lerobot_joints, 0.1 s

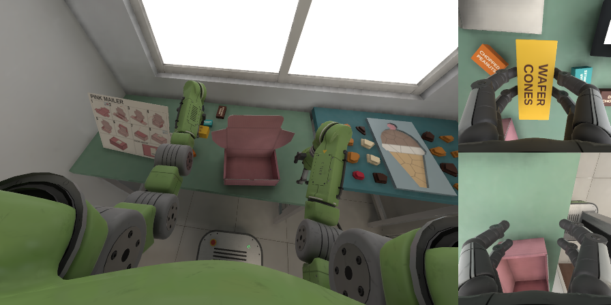R joints 13 -38 94 51 128 137 -65, 433 -278 924, 0 -1 -100, -100 0 0, 81, tips 19 -49 147, 18 48 147, -18 49 147, -18 -49 147. L joints 1 27 40 34 129 122 -50, 638 242 896, 2 15 -99, 100 -10 0, 48, tips 19 33 146, 18 -32 146, -18 -32 147, -18 33 147. Torso joints 727. Base. Head 6 58. Camera 103 7 1560, 53 6 -85, 11 -99 0
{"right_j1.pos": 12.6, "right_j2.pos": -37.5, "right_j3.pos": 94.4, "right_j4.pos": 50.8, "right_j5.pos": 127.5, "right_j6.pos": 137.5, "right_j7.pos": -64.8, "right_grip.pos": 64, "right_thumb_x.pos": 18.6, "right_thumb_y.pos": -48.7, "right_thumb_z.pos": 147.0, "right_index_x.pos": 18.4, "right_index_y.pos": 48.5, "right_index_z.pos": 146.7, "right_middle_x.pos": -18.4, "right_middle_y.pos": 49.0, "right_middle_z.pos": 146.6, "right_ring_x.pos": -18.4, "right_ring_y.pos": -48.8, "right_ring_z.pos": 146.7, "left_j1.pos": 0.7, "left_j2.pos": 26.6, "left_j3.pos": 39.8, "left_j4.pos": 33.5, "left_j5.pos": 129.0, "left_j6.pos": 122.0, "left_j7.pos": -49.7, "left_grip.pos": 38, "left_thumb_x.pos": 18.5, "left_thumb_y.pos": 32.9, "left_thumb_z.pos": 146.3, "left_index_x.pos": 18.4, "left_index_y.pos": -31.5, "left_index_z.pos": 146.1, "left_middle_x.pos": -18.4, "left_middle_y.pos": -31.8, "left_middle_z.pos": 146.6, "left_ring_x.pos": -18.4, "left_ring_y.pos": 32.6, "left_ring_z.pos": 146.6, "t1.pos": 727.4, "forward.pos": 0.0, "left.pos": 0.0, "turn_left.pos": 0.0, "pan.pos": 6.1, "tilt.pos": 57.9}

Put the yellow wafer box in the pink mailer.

{"right_j1.pos": 12.7, "right_j2.pos": -37.6, "right_j3.pos": 94.4, "right_j4.pos": 50.9, "right_j5.pos": 127.6, "right_j6.pos": 137.5, "right_j7.pos": -64.8, "right_grip.pos": 65, "right_thumb_x.pos": 18.6, "right_thumb_y.pos": -48.6, "right_thumb_z.pos": 147.0, "right_index_x.pos": 18.4, "right_index_y.pos": 48.8, "right_index_z.pos": 146.7, "right_middle_x.pos": -18.4, "right_middle_y.pos": 49.2, "right_middle_z.pos": 146.5, "right_ring_x.pos": -18.4, "right_ring_y.pos": -48.8, "right_ring_z.pos": 146.7, "left_j1.pos": 0.2, "left_j2.pos": 12.4, "left_j3.pos": 53.8, "left_j4.pos": 38.9, "left_j5.pos": 124.9, "left_j6.pos": 129.6, "left_j7.pos": -61.6, "left_grip.pos": 27, "left_thumb_x.pos": 18.5, "left_thumb_y.pos": 24.9, "left_thumb_z.pos": 144.6, "left_index_x.pos": 18.4, "left_index_y.pos": -19.8, "left_index_z.pos": 143.4, "left_middle_x.pos": -18.4, "left_middle_y.pos": -19.2, "left_middle_z.pos": 143.9, "left_ring_x.pos": -18.4, "left_ring_y.pos": 19.1, "left_ring_z.pos": 143.8, "t1.pos": 727.4, "forward.pos": 0.0, "left.pos": 0.2, "turn_left.pos": 0.0, "pan.pos": 6.0, "tilt.pos": 57.9}
